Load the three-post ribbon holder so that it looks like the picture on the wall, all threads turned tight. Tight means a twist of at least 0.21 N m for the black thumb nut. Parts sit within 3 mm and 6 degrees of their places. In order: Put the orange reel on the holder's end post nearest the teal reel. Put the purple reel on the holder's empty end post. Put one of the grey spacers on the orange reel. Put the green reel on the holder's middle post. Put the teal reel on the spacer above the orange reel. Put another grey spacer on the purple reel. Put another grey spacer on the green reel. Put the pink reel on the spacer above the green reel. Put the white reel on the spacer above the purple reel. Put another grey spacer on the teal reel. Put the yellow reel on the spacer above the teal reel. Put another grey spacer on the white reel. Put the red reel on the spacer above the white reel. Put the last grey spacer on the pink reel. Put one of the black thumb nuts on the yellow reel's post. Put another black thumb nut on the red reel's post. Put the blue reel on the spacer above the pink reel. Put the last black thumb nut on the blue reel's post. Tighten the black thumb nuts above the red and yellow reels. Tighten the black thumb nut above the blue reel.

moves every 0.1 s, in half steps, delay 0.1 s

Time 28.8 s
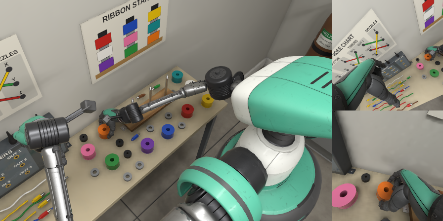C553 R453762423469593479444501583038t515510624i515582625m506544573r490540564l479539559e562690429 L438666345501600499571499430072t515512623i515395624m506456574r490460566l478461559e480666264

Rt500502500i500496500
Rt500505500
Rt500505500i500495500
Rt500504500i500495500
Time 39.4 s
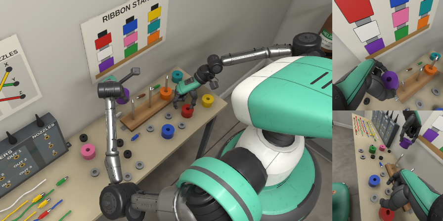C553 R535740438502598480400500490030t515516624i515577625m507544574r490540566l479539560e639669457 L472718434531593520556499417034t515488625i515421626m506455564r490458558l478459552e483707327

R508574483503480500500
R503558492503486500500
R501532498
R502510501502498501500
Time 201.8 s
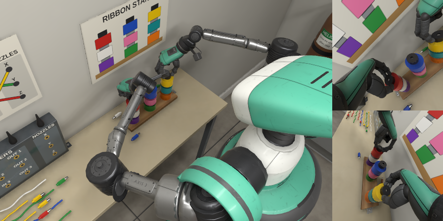C553 R517729476500600500401500487025t514526624i524566625m506567624r490540559l479540554e621678459 L482731439500600498553498415025t515473624i523433625m505433625r490460559l479461553e474686336

R500500497502596501500t504513497e508522493 L500498497501596498500
R500498497502600501500t504512497r500501499l500501499 L500498497501598498500
R500498497502602501500t504511498l500501499 L498498499500600497500t499487497r499499499l500499499
R498498499501602498500t504509498i499495498m499496499r499501499 L498496499500602497500
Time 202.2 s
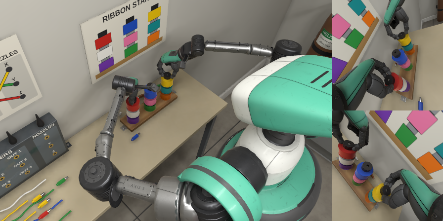C553 R517729476500600500414500551026t514527624i524566626m506567625r490541557l479541552e624680458 L482731439499600498488498401025t515473624i523433625m505433625r491459557l479460552e472683332

R498500499501602498500t504508498r499501499 L498496499500604497500
R498498499501594498500t502505499i499496499m500498499 L500498500502594497500t500491498i500505499m501506498
R500498497503560500500t500501500i500499500m501500500r501500500 L501498498502560497500t500498500i500501500m500501500
R500498497501514498500t499500500i500500501m501501500 L501496498501512498500t500501500i500499500m500499500
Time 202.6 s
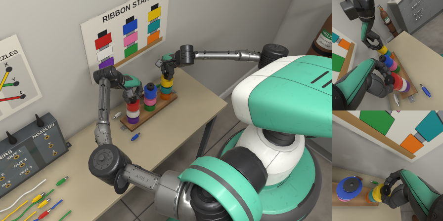C553 R517729475499600499467500594026t515526624i524567625m506567625r490542556l478542551e612685457 L482731439500600498427499432025t515474624i524434625m506434625r490459557l478459551e477683344

R501498498501458498500t499499500i500501500m500501500 L501498498499456502500t500501500i499498500m499499500
R501498498501418498500t500498500i500502500m500502500e562478508 L501498498499416502500t500502500i500498500m500498500
R501498498501400498500t500497500i500503500m500502500 L502498497500402500500t500502500i500498500m500497500
R500498500500398500500t500494500i500507500m500506500r499499502l500499501 L502498497501400498500t500504500i500495500m500494500r500500502l500501501
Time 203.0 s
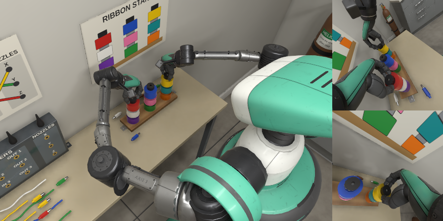C553 R517729475500600500450500586030t514525624i524569626m506570625r491542556l478542551e616684458 L482731439499600498442498419030t515476624i524431625m505431625r490459557l478459551e475684339

R502500501499400502500i500505500r499499504l500499503 L503500500501400498500t500504500m500495500l500502505e491512465
R502500504499400502500m500503500l501497504 L502500501502400501500m501497500r500501506l500501504
R502498504500402503500m500499500r500499506l501499505 L500500503502402501500r500501504
R500498503500404503500t501500500m500499500 L499500502500404500500l501500502
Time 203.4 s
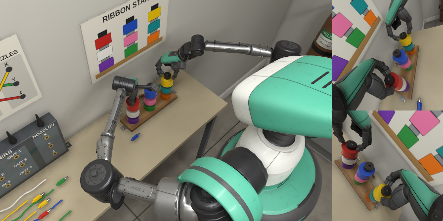C553 R517729475501600500405501533041t514519624i524575626m506576625r490541559l478540554e624680458 L482731438500600498508498400039t515480624i524426625m506426625r490459560l478461555e472685331

R499498502499402502500r500499505l500500503 L500500500500402500500r500500502
R499500502499398502500t501502500i500497499m500499500r500500503l500500503 L500500500499398502500t500498500i500501500m500502500r500500504l501501504
R499500502499394502500t500505500i500494499m500496500 L502500501499394502500t500495500i500504500m500505500e541506575
R499498502500394500500i500495500m500496500 L500500503499394502500m500505500
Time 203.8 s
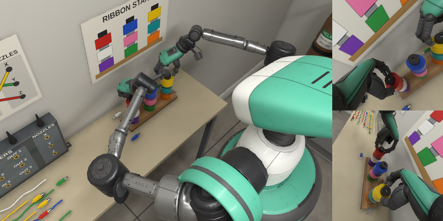C553 R517729475500600501406500465040t515520624i524574625m506574625r490540565l479539558e617681458 L482731439501600499570499428039t515480624i524426625m506426625r490460564l479461557e476688338

R499498502500394500500t500504500i500496500m500496500 L500500500497394500500t500496500i500504500m500505500
R500498500501398498500t500504500i500497500m500496500 L501502498497396500500t500496500i500504500m500504500
R498498499500428497500t500502500i499499500m500499500 L501500498497428500500t501499500i500499500m500501500
R498498499500468497500t500506498i499498499m500498499r500500498l500500499 L502500497496468502500t501494499i500501500m500502499r500500499l500499499
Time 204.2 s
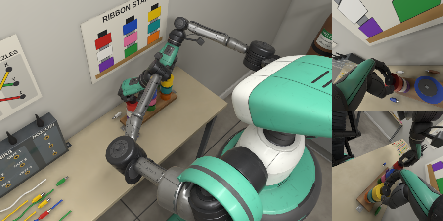C553 R517729475498600500455500411029t515524624i524568625m506569625r490540566l479539559e596680456 L482731439501600500600499494029t514476625i524431625m506432626r490460566l479461559e487689354

Rt501513497i499495499m500496499r500500497l500500497 L501500496497492500500t502488497i499504499m500506497r500500497l500500498
Rt501517496i499493499m500494498l501500497 Ll501500497
R501498498t501515496r500500497 Lt501491498i500502500m500504499r500500497l501499497
R501498498501498498500t501517496i499491498m500494498r500500497l501501498 L500500500500498500500t501491498i500503500r500500497l501499497
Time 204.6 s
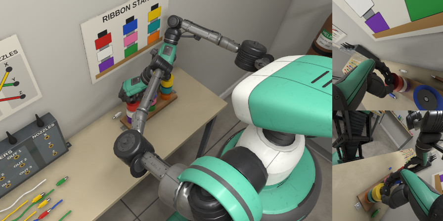C553 R517729475499600500468499405026t516526624i523567625m506567624r490540563l479539557e590679454 L482731439500600499600500509026t515474624i523432625m507433625r490460564l479461557e490689358

Rl500500498 Li500503499r500500497
R500500497501528498500t501516496r500500497l500500498e539504512 L498498499500530500500t501489497i499505499m499507498r500500497l500500498e476496479
R500500497500570500500t501515496i499492498l500500498 L498498499498572499500t501487497r500499497l500500498
R501500498502598501500t501514496i499494498m499496499r500501497l500501498 L500498497498598499500t500488497l500500498
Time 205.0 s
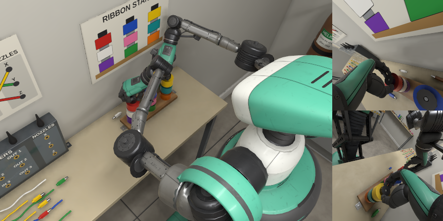C553 R517729475500600500462500407025t515526624i524566625m507566624r490540560l479540555e592679455 L482731439500600499600500503026t515474624i523433625m506433625r490460560l479460554e489689357

R501500498502606501500t502512497m499497499l500501498 L501498498501604498500t500486497i500505499r500499498l500499498e440494421
R501500498499606502500r500501498l500501498 L501498498501606498500r500499498
R500500497499604502500t503512497e589488503 L501498498501606498500
R500500497500602503500t504513497m500496499r499501499l500501499 L501498498501602498500t499488497r500499499l500499499
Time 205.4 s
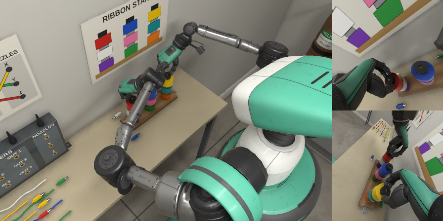C553 R517729476500600501411501454026t514526624i523566625m506567624r490541557l478541552e614682458 L482731439500600498578499437025t516473624i524433625m506434625r490459557l478459552e478688342

R500500497500598503500t504514497m500495499 L501498498501600498500t498490498i499504499m501505499
R500500497500598503500i499493499r500501499e525522491 L501498498501598498500t498491498r499499499
R500500497500598500500r500502499 L501498498501600498500t499492498i500503499m500505498
R500500497500600500500t504513497 L500498500501600498500t499494498m500504498
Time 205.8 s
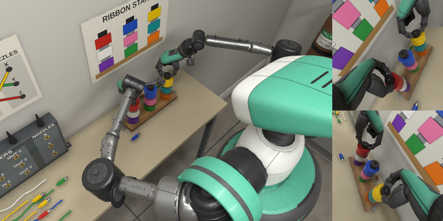C553 R517729476500600500402500522025t514526624i523567625m506567625r490542556l478542551e625681458 L482731439499600498519498402026t514473624i523432625m506433626r490458556l478458551e472686332

R498500499501602498500t504511497i499493498 L500498500501600498500t500495499i500502500m500504499l500500501
R498500499503602500500t504509498i500495499m500496499 L500498500500600497500t500493499m500505499r500500501
R498498499503604500500t504508499m500497499 L500498500500602497500t500489497i499504499m500506498
R498498499501588498500t502504499i500497499m500498499 L501498498501588498500t500494499i500503499m500504499
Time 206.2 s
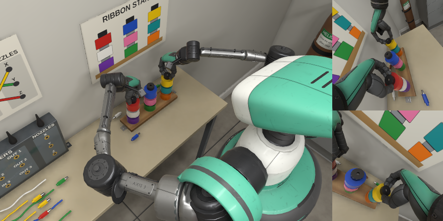C553 R517729476499600500440500580026t515526624i523567625m506567625r490543556l478542551e618686457 L482731439499600498451498413026t514474624i524432625m506433626r489457556l478458551e474685337

R498498499501552498500t500501500i499500500m500499500 L501498498501552498500t500500499i500500499m500501500r500500499l500500499
R500498497501502498500t499500500i499501500m500501500 L501498498500502500500t500501500i500499500m500499500
R500498497501448498500t500499500i500502500m500502500 L501498498499446502500t500501500i500498500m500498500e476506453
R501500498500412500500t500498500i500502500m500502500 L500498497500412503500t500502500i500497501m500497500
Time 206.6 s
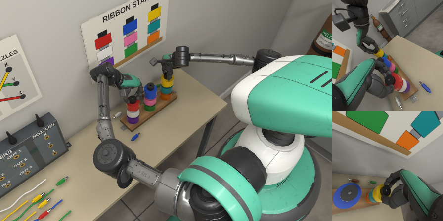C553 R517729475499600500473500596028t514525625i523568626m506568625r490543556l478542551e610689456 L482731439500600498422499437028t514476624i524432625m506432626r490458556l477458551e478684346

R501498498500400500500t500497500i500503500m500502500 L502498497502400501500t500503500i500497500m500497500
R503498500500400500500t500495500i500506500m500506500r500499502l500499501 L503500500503400500500t500505500i500495500m500495500r500501502l501501503
R502500501499400502500t501496500r500498506l500499503 L502500501503400500500r500502506
R500500503499400502500i500503500r500499504l500499503 L500500500500400500500l501502506
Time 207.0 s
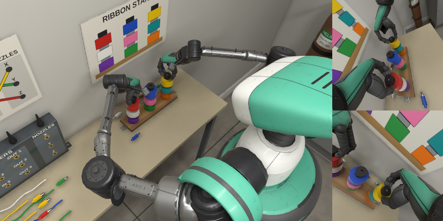C553 R517729475501600501420500561035t514522624i523572626m506572625r490543556l478542551e622685457 L482731438499600498477498403035t514478624i524428625m506428626r490458557l478459551e472685333

R499498504499400502500m501500500r500498506l501498506 L502500501500400500500t501501500l500501504
R499498504499400502500r500499505 L502500501502400501500r500500502l500500503e514504531
R500498503499398502500l500500503 L500500500502398501500r500500502l500500502
R499498502499396502500t500504500i500496500m500497500r500500502l500500502 L499498502499396502500t500496500i500503500m500504499r500500504l501501503
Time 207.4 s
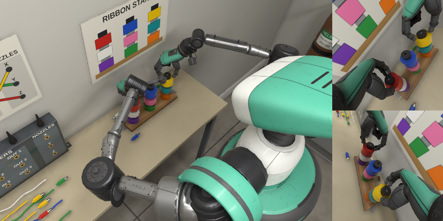C553 R517729475501600501400501495040t515520624i523575626m506575625r490540564l479539557e622684457 L482731439501600499545499411040t515481624i524425625m506426626r490460562l478460557e473686334

R499498502499394502500t500505500i500495500m500495500 L500500500497394500500t500495500i500505500m500506499
R499498502499394502500t500505500i500495500 L500500500497394500500t500495500m500505500e552504583
R499498502500394500500t500505500i500495500m500495500 L500502500499394502500t500496500i500505500m500504500
R498498499501404498500t500502500i500498500m500499500 L500500500498404503500t500499500i499500500m501500500
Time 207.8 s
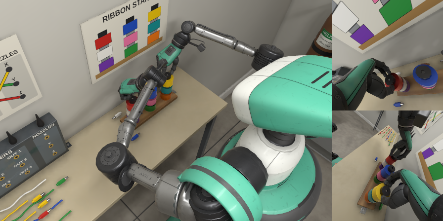C553 R517729476499600501430500429031t515524624i523570626m507570625r490540566l478539559e606684457 L482731439501600500593499464031t515476624i524430625m506431625r490460566l479461560e481687347

R500498497500438497500t500507498i500497499m500498499r500500499l501500499 L501500498496436502500t501495499i499502500m500502499r500500499l500500499
R501498498500482497500t501513496i500494498m499496498r500500497l501500497 L502500497497482500500t501489497i499504499m500504498r500500497l501500497
R501498498501538498500t501517495i499493498m499494498e545508514 L501500498498538499500t502483495i500507498m499507497
R500498497501580498500t500515496r500500497l501500497 L500500497498580499500t502485496r500500497l501499497e444496439
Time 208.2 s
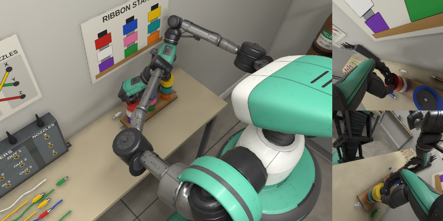C553 R517729476499600500467499406027t516526624i524567625m506568624r490540564l479539558e590681454 L482731439500600499600500508027t515474624i523432625m506432625r490460565l479461559e490688358

R501498496500600500500t501516496i499492498m500494498r500500497l501501498 L500498497500600500500t501485496i500507498m500507498r500500497l501499497
R500498497500604500500l501501498 L500498497500606500500
R500498497500606500500t503516496r500500497l500500498e600498504 L500498497500606500500r500500497l500500498e452490422
R500498497502606501500l500500498 L500498497500606497500l500500498
